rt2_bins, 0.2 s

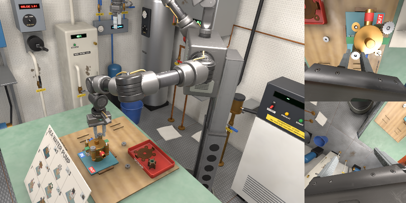R 573 -241 543, 0 0 -100, 0 100 0, 110. L 535 359 133, 0 0 -100, 86 50 0, 30. Base. Camera 235 1295 909, 4 -86 -51, -99 -9 7

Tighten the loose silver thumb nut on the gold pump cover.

0 128 128 128 128 128 128 0 128 128 128 127 128 219 186 128 128 128
